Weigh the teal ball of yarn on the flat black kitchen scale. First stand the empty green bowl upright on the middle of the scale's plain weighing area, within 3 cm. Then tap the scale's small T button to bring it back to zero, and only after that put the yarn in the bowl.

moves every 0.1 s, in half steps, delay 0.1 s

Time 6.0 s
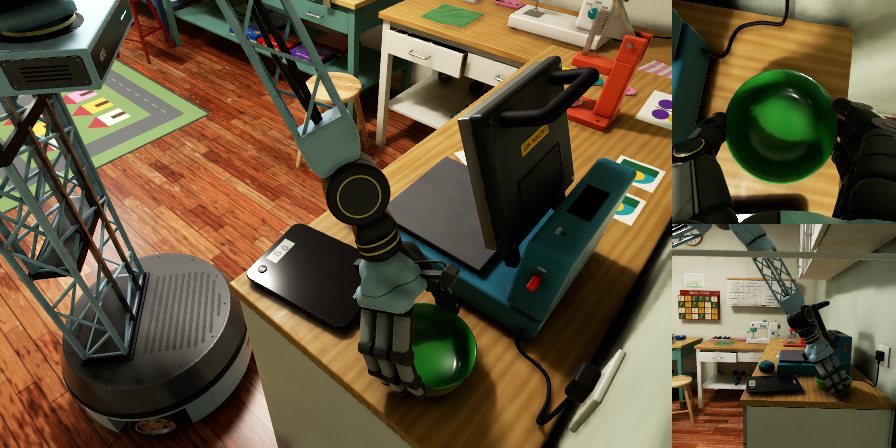C544 R533655344540587470441500420138t500414675i530572678m500576678r470570678e447504403

R495460504
R488442514
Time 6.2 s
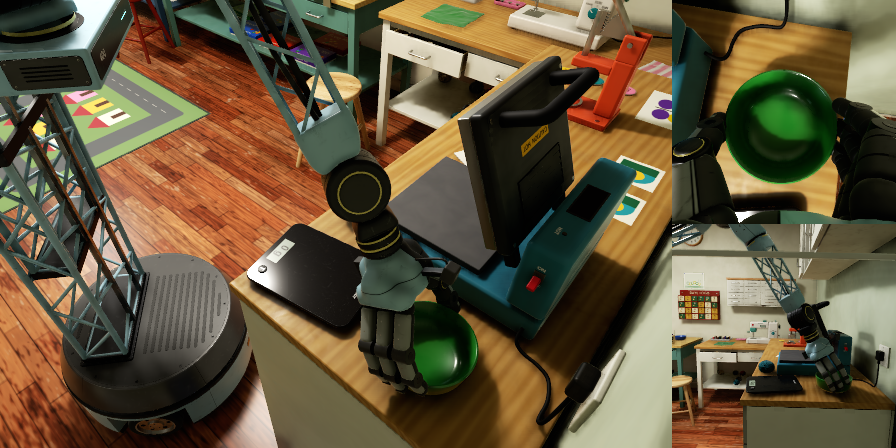C544 R533652344540587470441500420139t500414675i530571678m500576678r470570678e445501402

R469440530500498500500
R445456554
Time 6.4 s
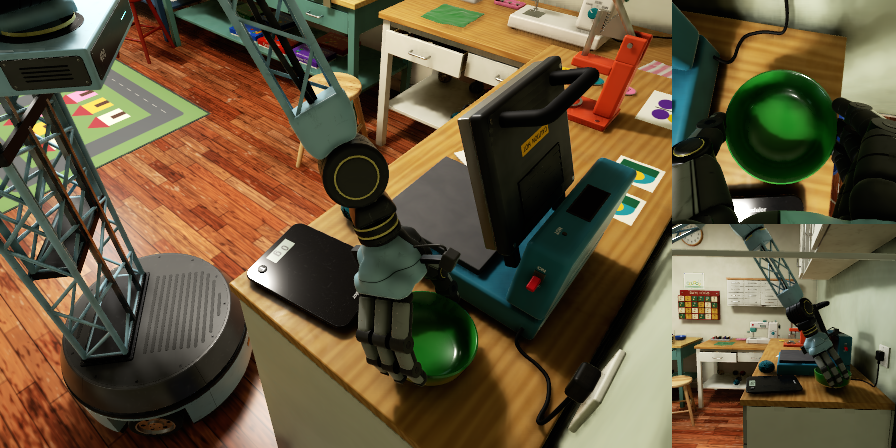C544 R531645346540587470441500419139t500414675i530571678m500576678r470570678e442495404

R425478575500496500500
R423490585500496500500
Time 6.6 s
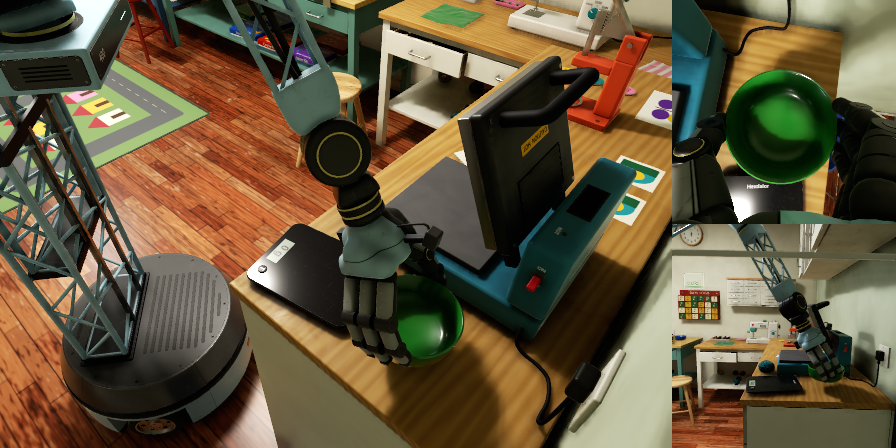C544 R524643353541587471442500419139t500414675i530571678m500576678r470570678e444488414

R420496584501496502500e526458602
R417498581501496502500e519466592
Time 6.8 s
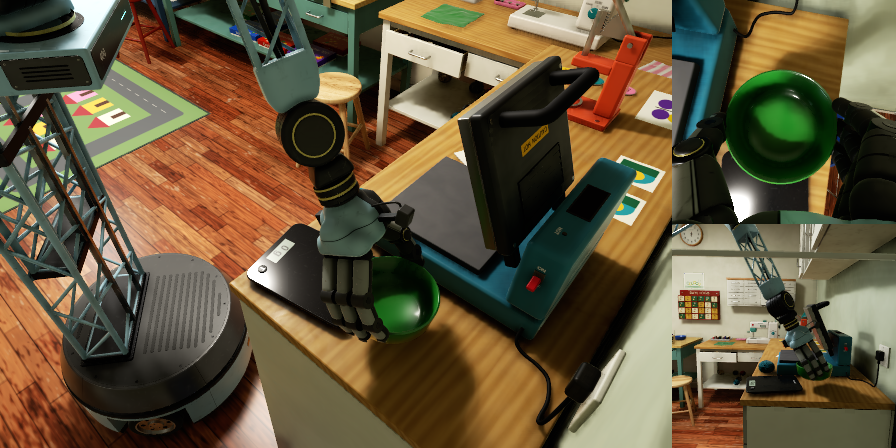C544 R516643362541587472443500418139t500414675i530571678m500576678r470570678e447484425

R416498579e515470587
R420498582500498500500e514476583
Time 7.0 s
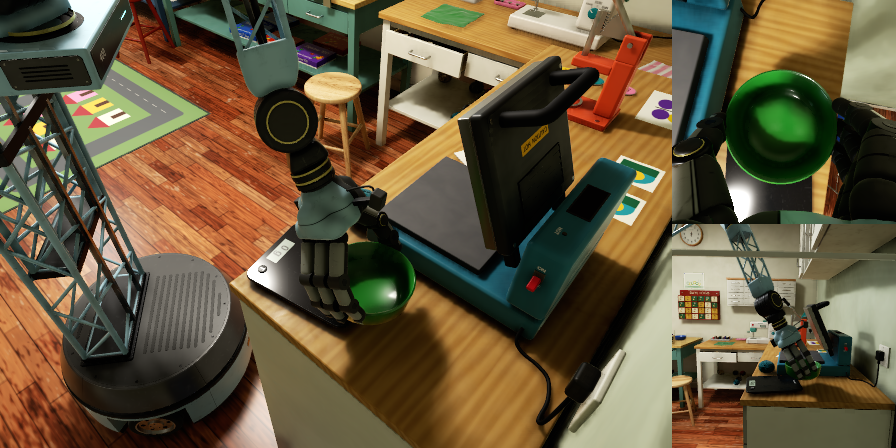C544 R507643370542587472444500417139t500414675i530571678m500576678r470570678e449481434

R428502576500498500500e511482571
R436508564501496502500e512492558
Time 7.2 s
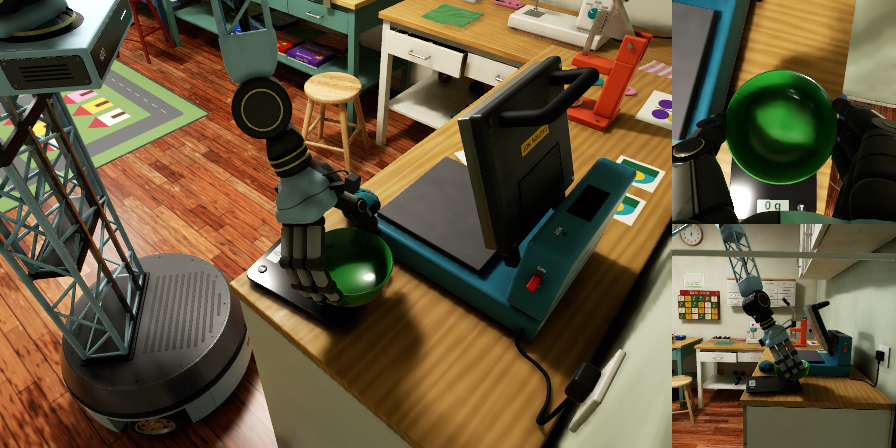C544 R501642376542586473445501417139t500414675i530571678m500576678r470570678e449479438

R453516544e514504538
R475524524e519516518
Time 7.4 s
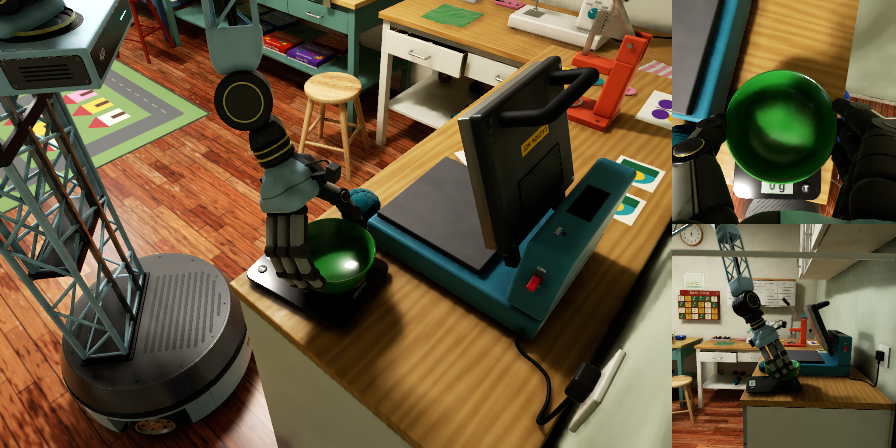C544 R495644383542587473446501416139t500414675i530571678m500576678r470570678e451479447

R492522508e515518505
R498512501e506510500
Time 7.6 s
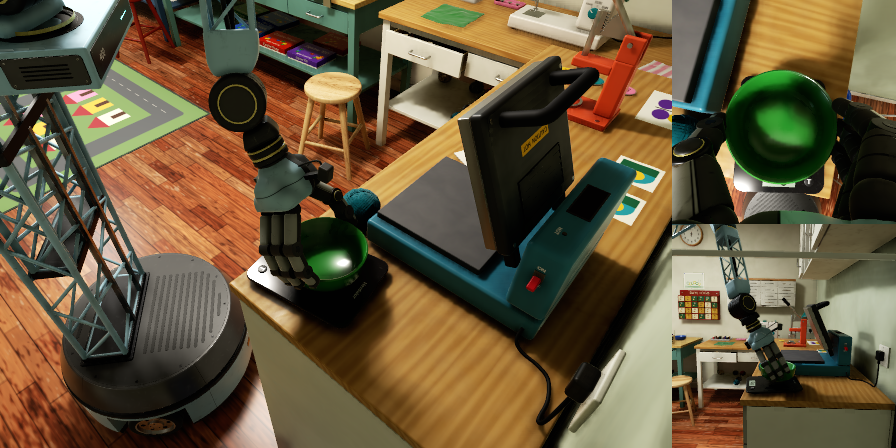C544 R494647384542587473446500416139t500414675i530571678m500576678r470570678e453481447

Re500502500
Re499498498
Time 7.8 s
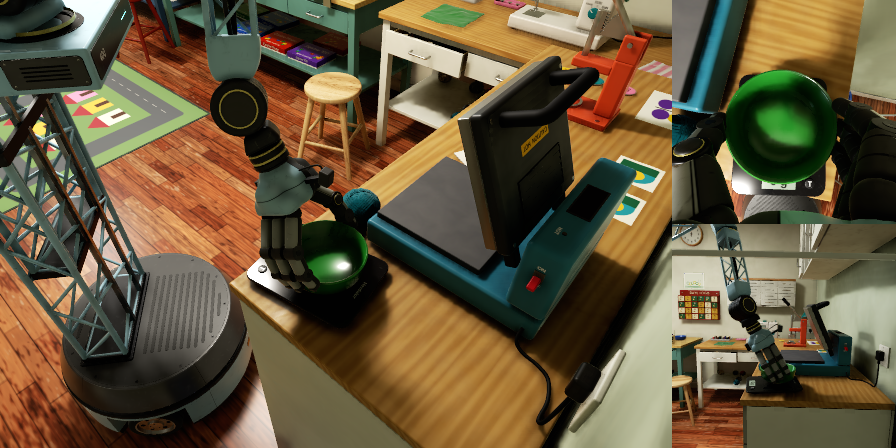C544 R493647384542587473446500416139t500414675i530571678m500576678r470570678e454481447

hold
hold
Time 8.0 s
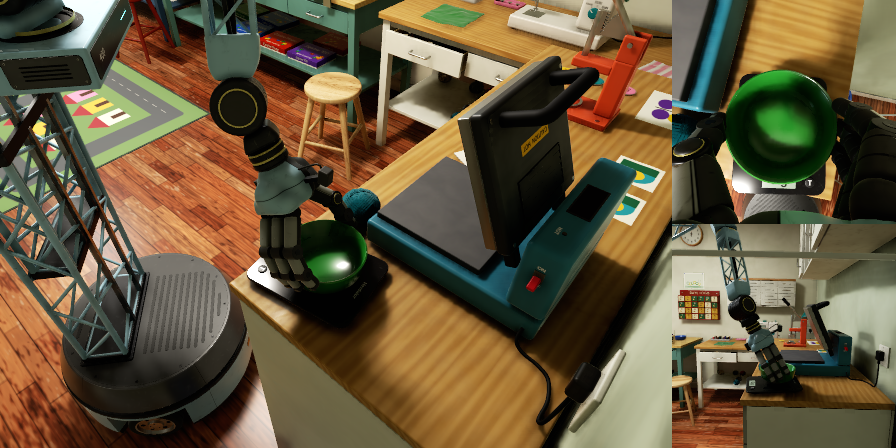C544 R493647384542587474446500416139t500414675i530571678m500576678r470570678e454481447

R500504500
R501510502
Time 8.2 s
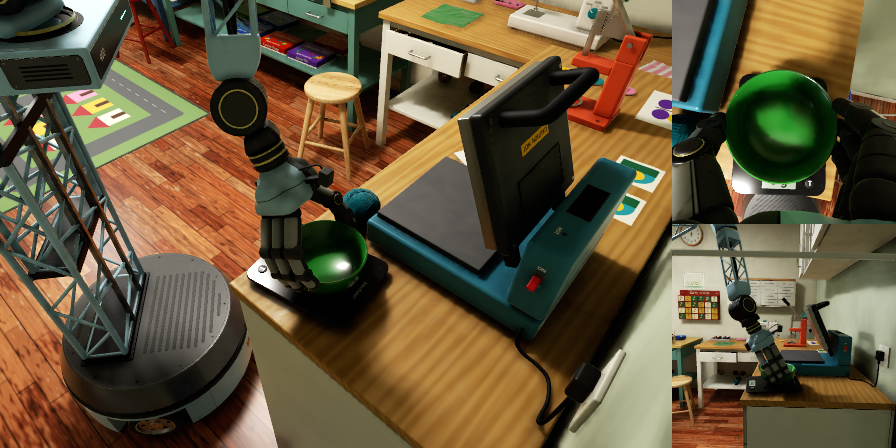C544 R494648384542587474446500416139t500414675i530571678m500576678r470570678e454482447

R501514502e511516500
R500514500e509514501
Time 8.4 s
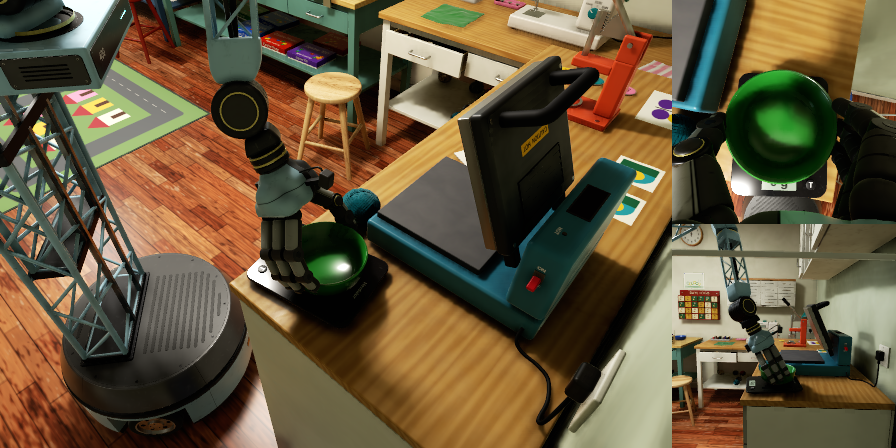C544 R494650384542587474446500416139t500414675i530571678m500576678r470570678e455483447

R498506501e504508500
Re502504499
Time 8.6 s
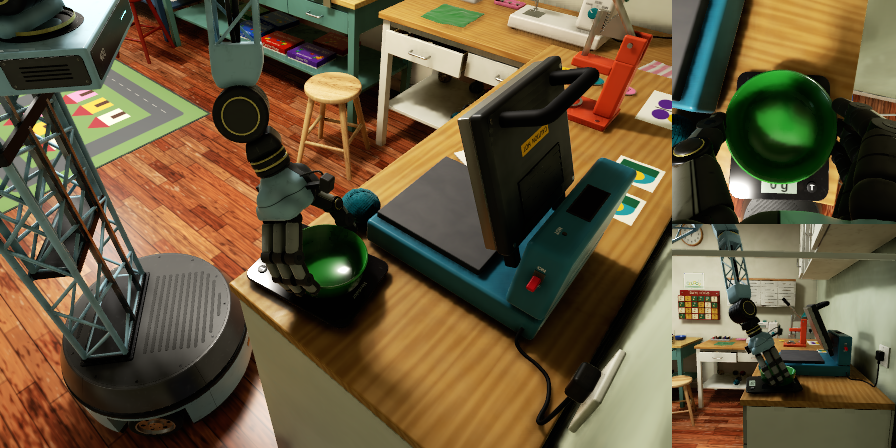C544 R494651384542587474446500416139t500414675i530571678m500576678r470570678e456484447

hold
hold
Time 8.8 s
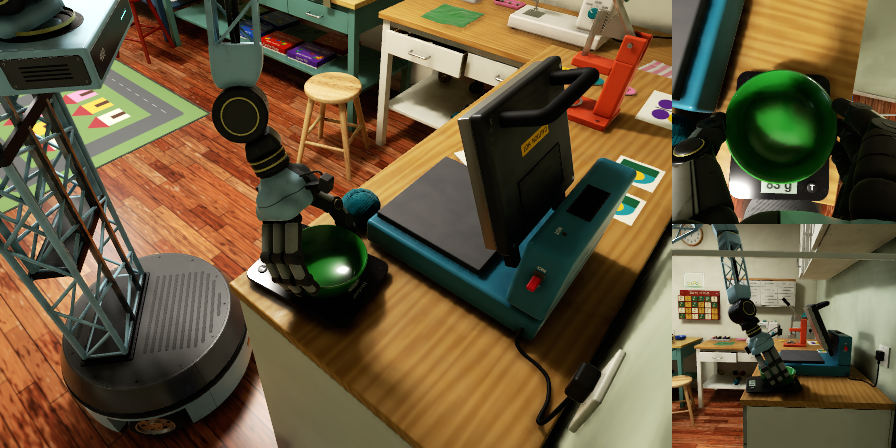C544 R494651384542587473446500416139t500414675i530571678m500576678r470570678e456484448

hold
hold
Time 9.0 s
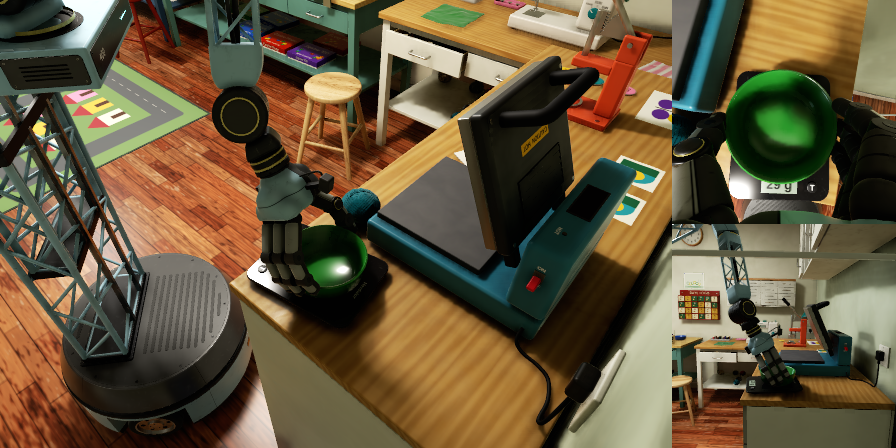C544 R494651384542587473446500416139t500414675i530571678m500576678r470570678e456484448

R500500500
hold
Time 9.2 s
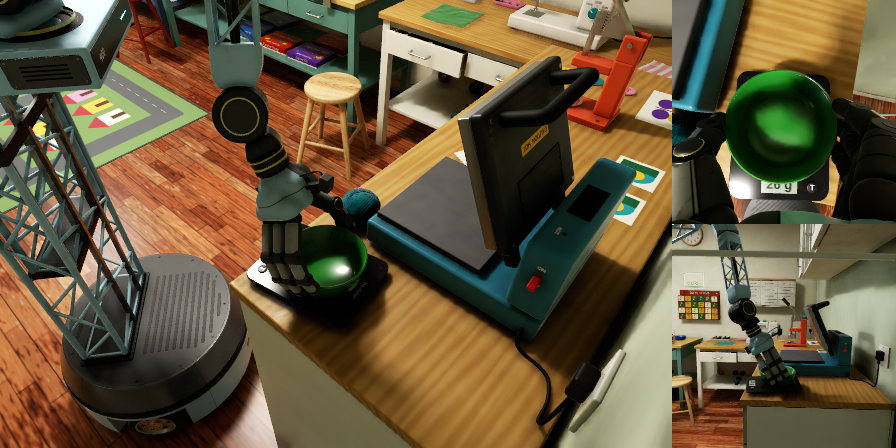C544 R494651384542587473446500416139t500414675i530571678m500576678r470570678e456484448

hold
R498500501500500500500
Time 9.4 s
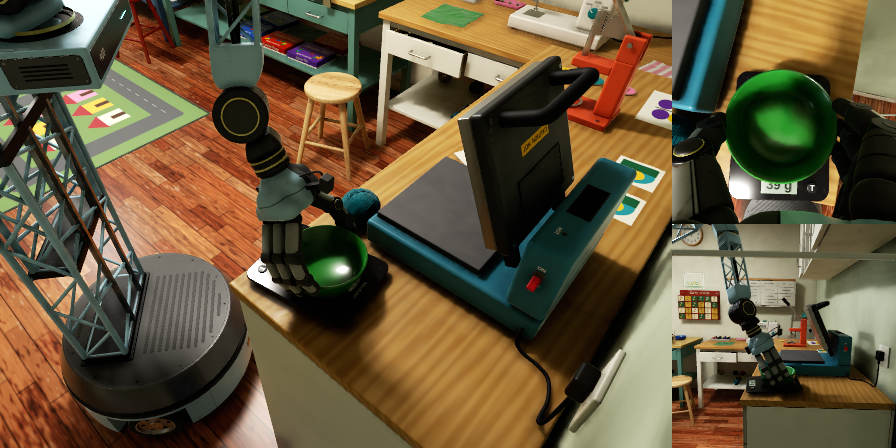C544 R494651384542587473446500416139t500414675i530571678m500576678r470570678e456485448

hold
hold
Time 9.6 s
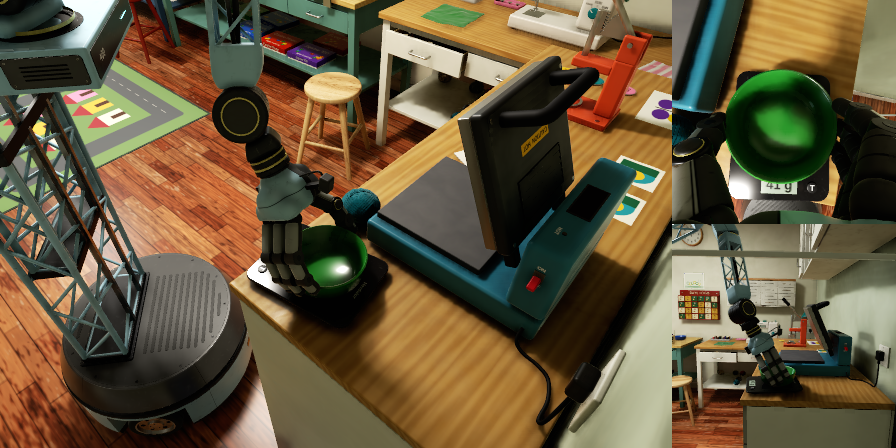C544 R494651384542587473446500416139t500414675i530571678m500576678r470570678e457485448

R500502500t500509503i500495501m500495501r500495501
Rt500501500i500500501m500500501r500500501
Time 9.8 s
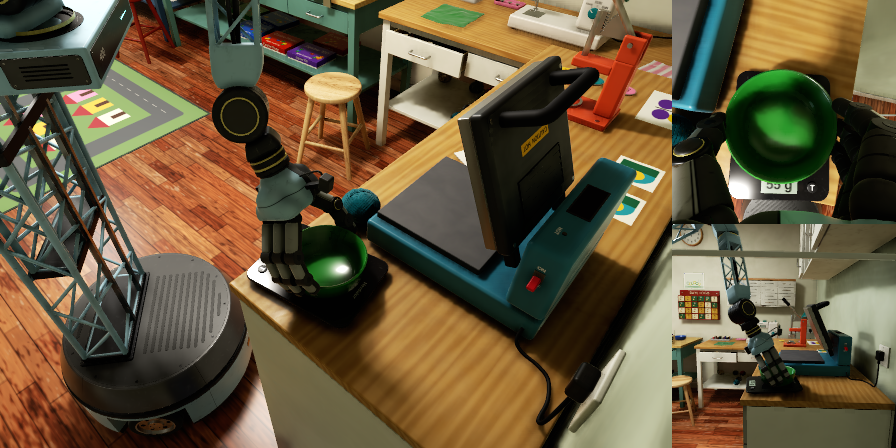C544 R494651384542587473446500416139t500414675i530571678m500576678r470570678e457485448

Rt500499500i500501500m500501500r500501500
hold
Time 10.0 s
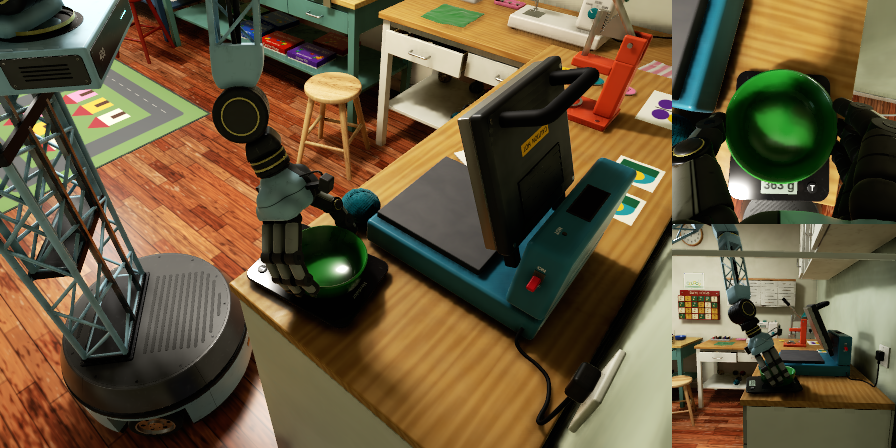C544 R494651384542587473446500416141t500413675i530572678m500578678r470571678e457485448

Rt500499500i500501500m500501500r500501500
hold
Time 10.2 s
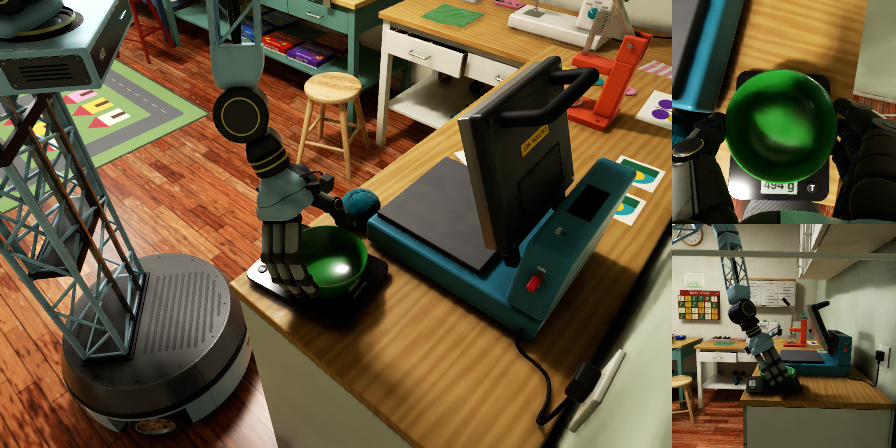C544 R494651384542587473446500416143t500412675i530573678m500578678r470572678e457485449

Rt500496500i500505500m500505500r500505500
Rt500497501i500510500m500507500r500512500
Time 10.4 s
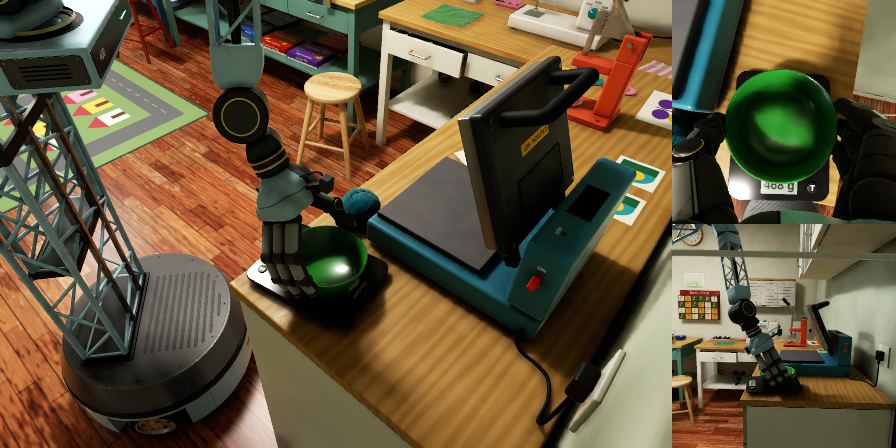C544 R494651384542587473446500416146t500410675i530575678m500580678r470573678e457485448

Rt500496501i500511500m500507500r500512500
Rt500500501i500508500m500503500r500509500
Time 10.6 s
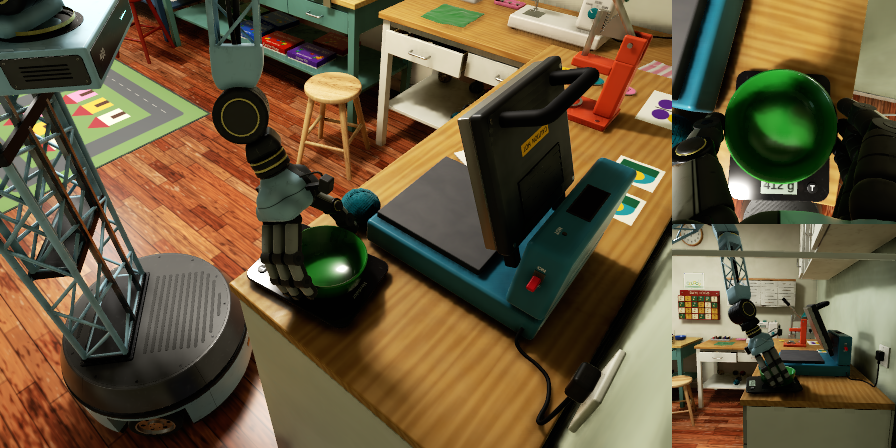C544 R494651384542587473446500416152t500407675i530583678m500585678r470583678e457485448

Rt500502501
Rt500504500
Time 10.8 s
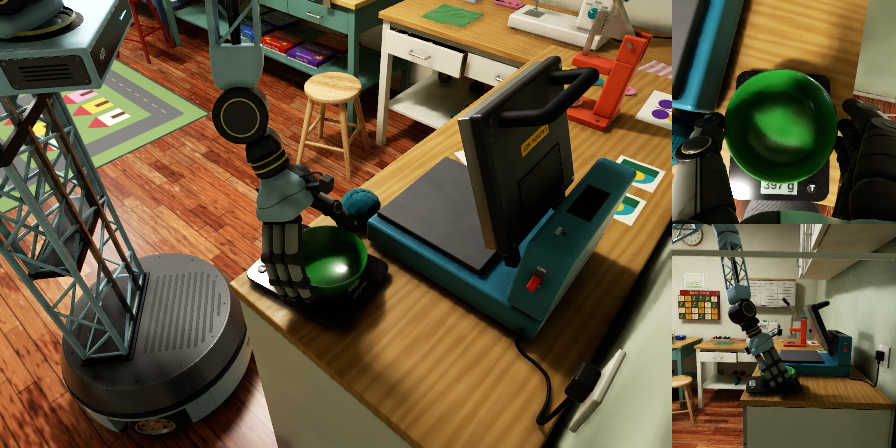C544 R494651384542587473446500416152t500407675i530586678m500586678r470586678e457485448

Rt500503500
Rt500502500
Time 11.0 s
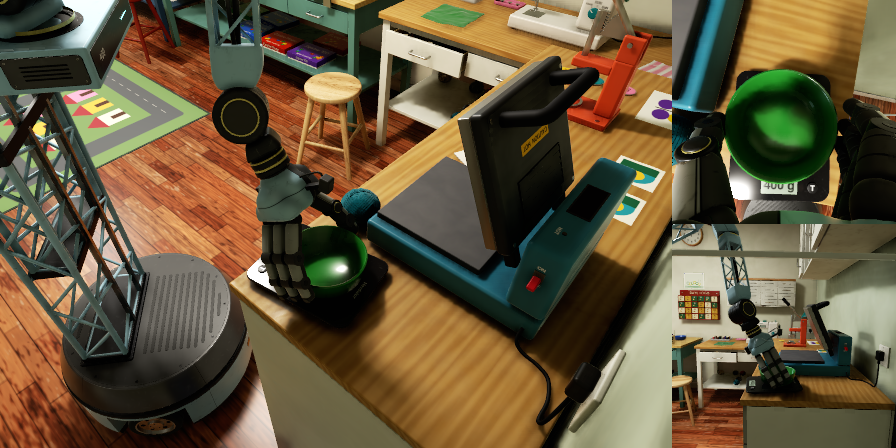C544 R494651384542587473446500416152t500411676i530586678m500586678r470586678e457485448

hold
hold
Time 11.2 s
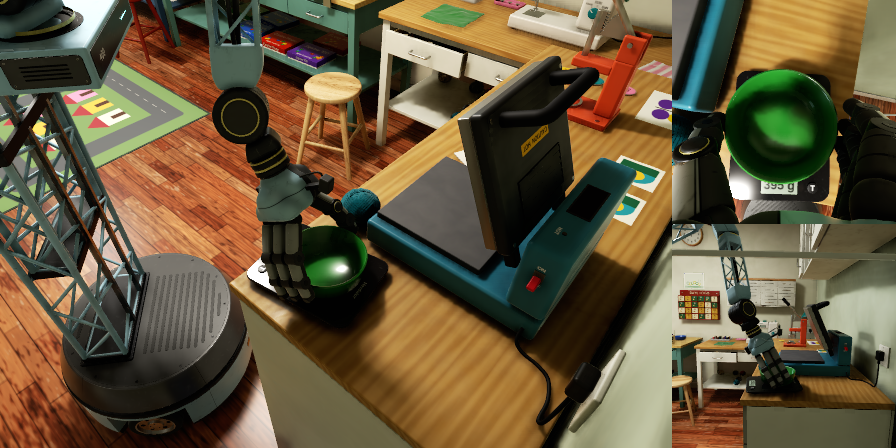C544 R494651384542587473446500416151t500411676i530586678m500586678r470586678e457485448

R493486503t500497500i500503500m500504500r500503500e487486499
R486470508t500494499i500507499m500507499r500507499e476470504
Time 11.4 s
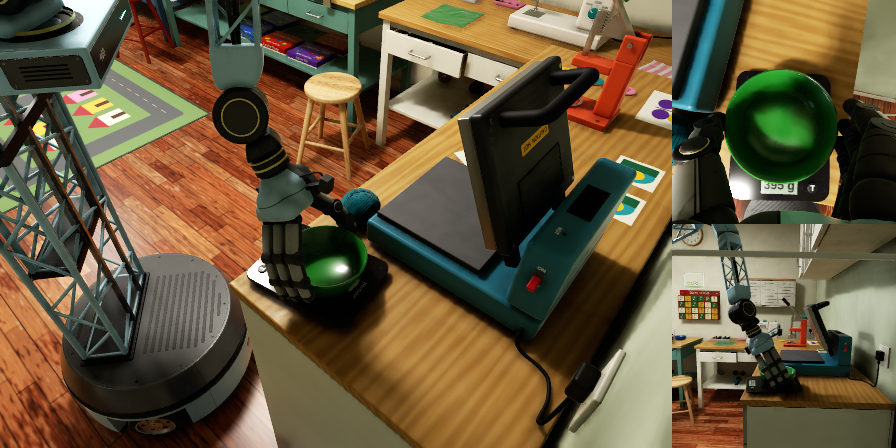C544 R493650385542587473446500416152t500411676i530587678m500587678r470587678e456484448

R474446515t500491497i500510497m500510497r500510497e459448511
R463432516498500501500t500492496i500508496m500508496r500508496e448434516
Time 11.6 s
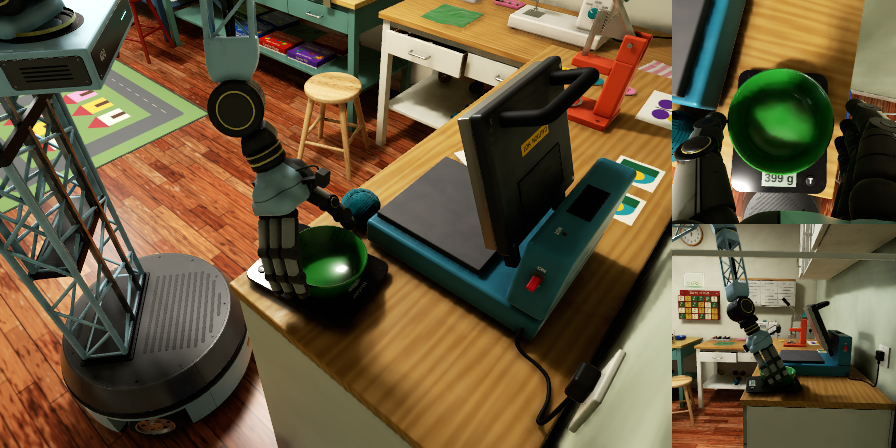C544 R491646386542587473446500416152t500406675i530593677m500593677r470593677e452479449

R441438494494498507500
R421454466490498513500t500496498i500503498
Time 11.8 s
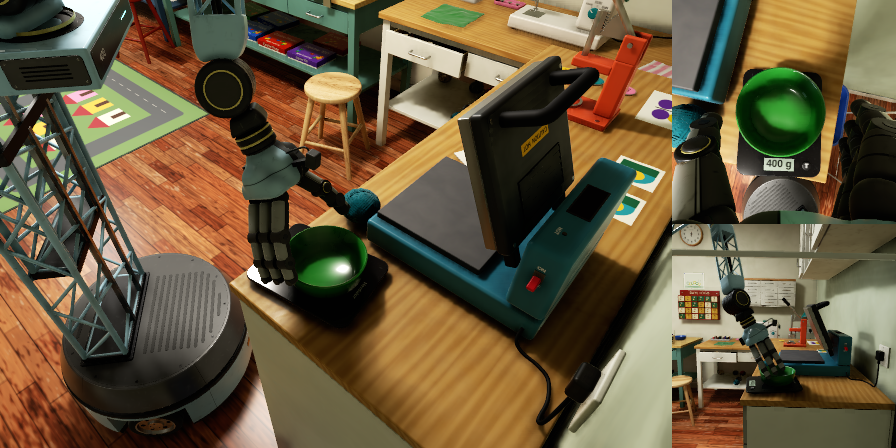C544 R488640387542587472446499416152t500403673i530596675m500596675r470596675e449476450

R411474444487496516500
R409486434485496517500i500501500
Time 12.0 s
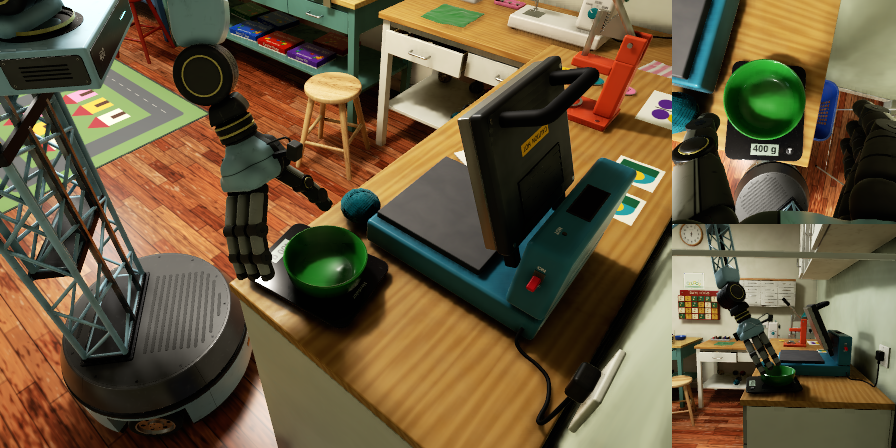C544 R476636381537588469448491415152t500400672i530598674m500598674r470597674e444470451

R408496432484496518500e507508495
R411502433484496518500e517518493
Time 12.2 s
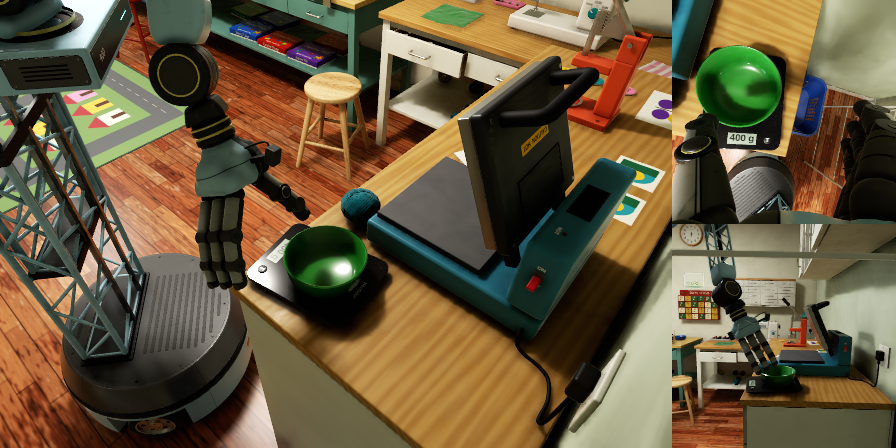C544 R467635374532588465450484415152t500399672i530598674m500598674r470598674e445471450

R423520441488498514500e532538489
R439540452493498509500e546556481
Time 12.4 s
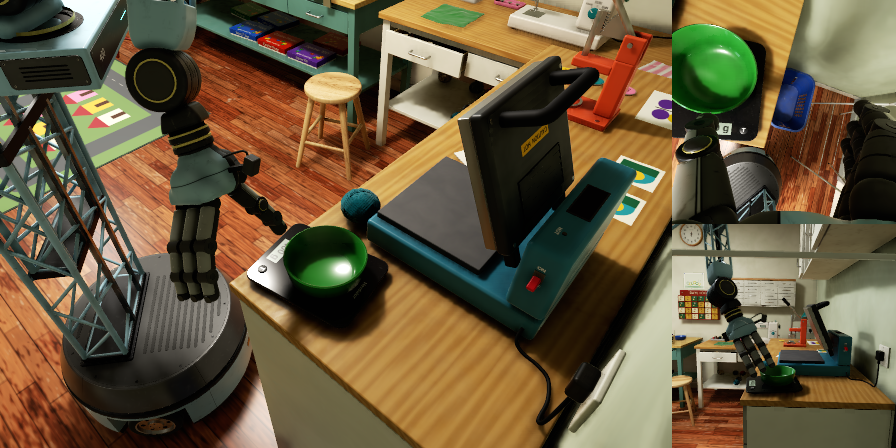C544 R458636368528588461452478415152t500399672i530598674m500598674r470598674e447474449

R461546469e545556479
R477536482e533544486
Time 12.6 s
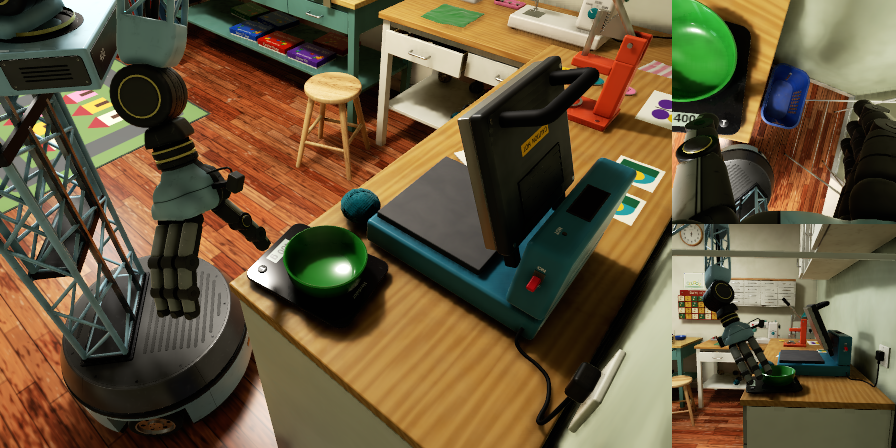C544 R454641364526588461453476415152t500399672i530598674m500598674r470598674e452480446

R489520494498502501500e519524494
hold
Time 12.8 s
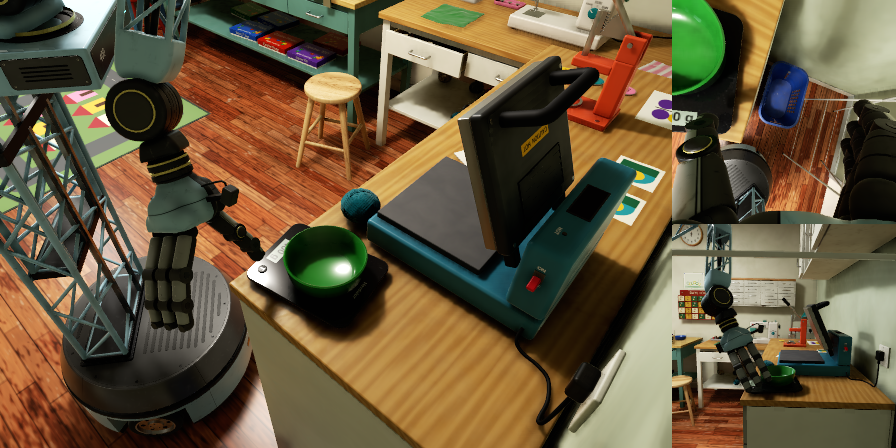C544 R452644363526588460453475415152t500399672i530598674m500598674r470598674e454483445

hold
hold
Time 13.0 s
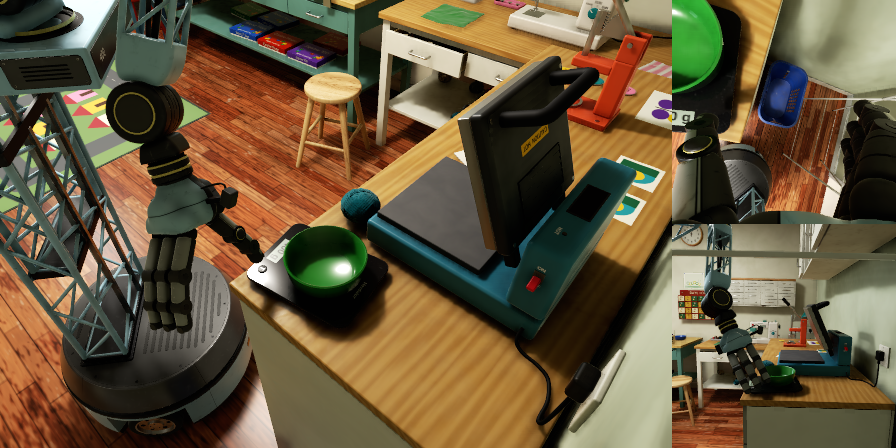C544 R452644363526588460453475416152t500399672i530598674m500598674r470598674e454483445

R501510502
R502520504
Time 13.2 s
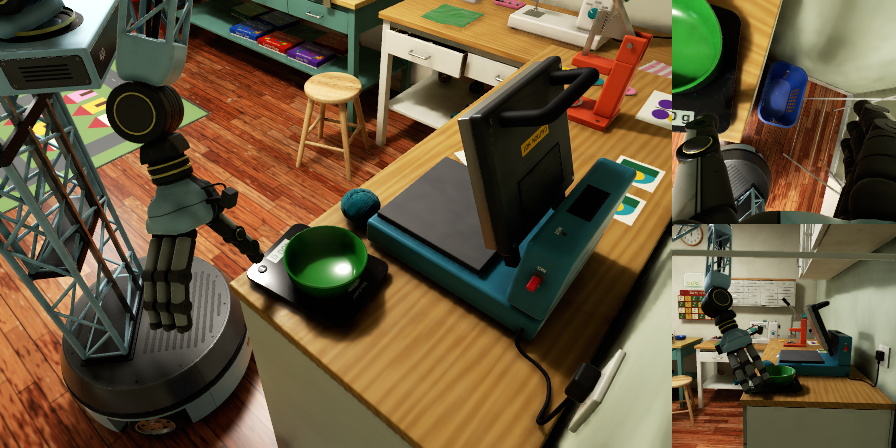C544 R452644363526588460453475416152t500399672i530598674m500598674r470598674e454483445

R502530504500498500500
R500532504
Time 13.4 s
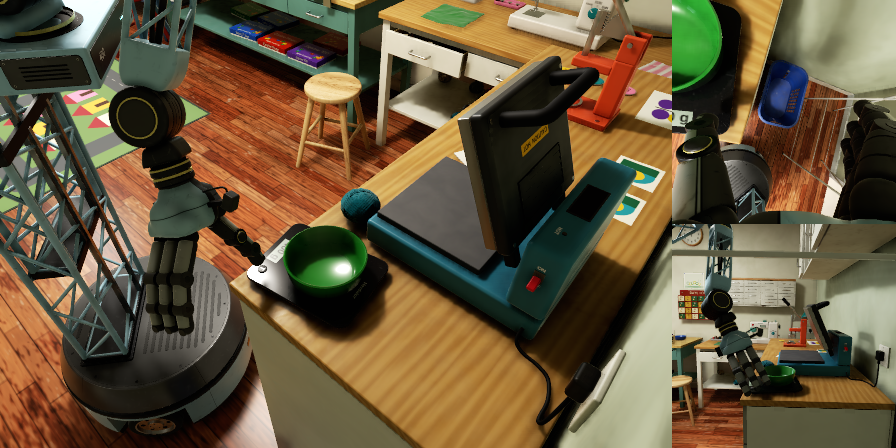C544 R453648364526588460453475415152t500399672i530598674m500598674r470598674e457486445

R499530503
R499526503
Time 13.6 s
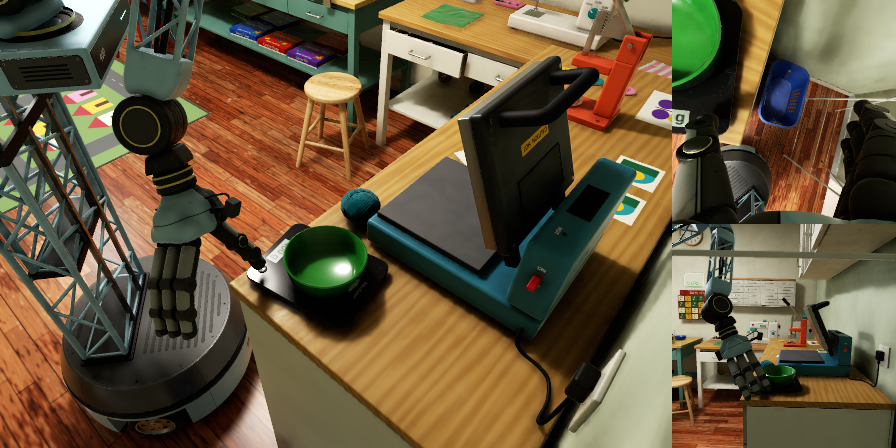C544 R452651364526588460453475415152t500399672i530598674m500598674r470598674e459490445

R500522500
R500520500
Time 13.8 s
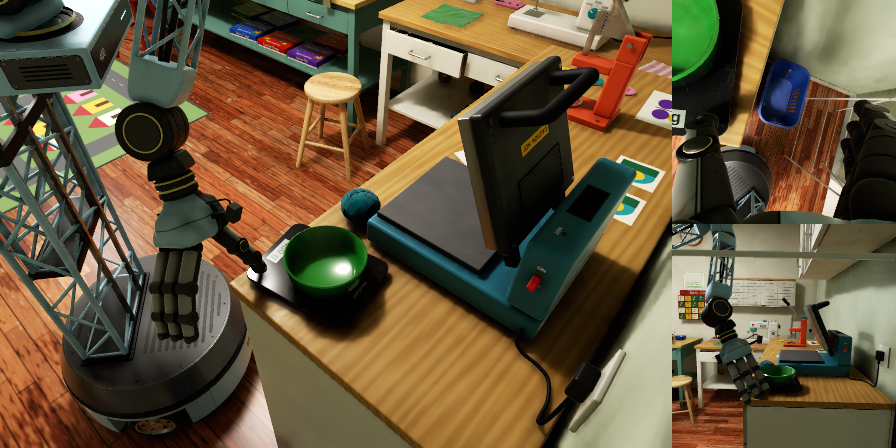C544 R452653364526588460453476415152t500399672i530598674m500598674r470598674e461492444

R500516500
R501512502t500501500
